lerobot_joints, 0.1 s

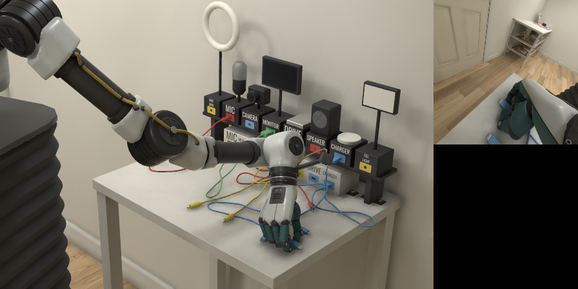R joints 19 38 47 9 -103 163, 250 -647 -5, -1 -30 -95, -100 4 0, 7, tips 18 30 106, 18 61 107, 6 44 74, -10 40 66, -22 39 60. Torso joints 422. Base. Camera -978 -1025 809, 83 38 -41, 42 -91 1
{"j1.pos": 19.4, "j2.pos": 37.6, "j3.pos": 46.8, "j4.pos": 8.7, "j5.pos": -103.4, "j6.pos": 163.1, "grip.pos": 7, "thumb_x.pos": 17.7, "thumb_y.pos": 30.5, "thumb_z.pos": 105.6, "index_x.pos": 18.0, "index_y.pos": 61.3, "index_z.pos": 107.2, "middle_x.pos": 6.4, "middle_y.pos": 43.6, "middle_z.pos": 73.9, "ring_x.pos": -9.7, "ring_y.pos": 40.3, "ring_z.pos": 65.5, "little_x.pos": -21.5, "little_y.pos": 39.4, "little_z.pos": 59.6, "t1.pos": 422.1, "forward.pos": 0.0, "left.pos": 0.0, "turn_left.pos": 0.0}

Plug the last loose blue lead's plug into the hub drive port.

{"j1.pos": 19.5, "j2.pos": 37.5, "j3.pos": 46.5, "j4.pos": 8.6, "j5.pos": -103.2, "j6.pos": 163.1, "grip.pos": 0, "thumb_x.pos": 20.7, "thumb_y.pos": 53.5, "thumb_z.pos": 92.6, "index_x.pos": 23.0, "index_y.pos": 40.3, "index_z.pos": 92.2, "middle_x.pos": 6.4, "middle_y.pos": 43.6, "middle_z.pos": 71.3, "ring_x.pos": -9.7, "ring_y.pos": 40.3, "ring_z.pos": 62.9, "little_x.pos": -20.5, "little_y.pos": 39.5, "little_z.pos": 56.6, "t1.pos": 422.0, "forward.pos": 0.1, "left.pos": 0.0, "turn_left.pos": 0.0}
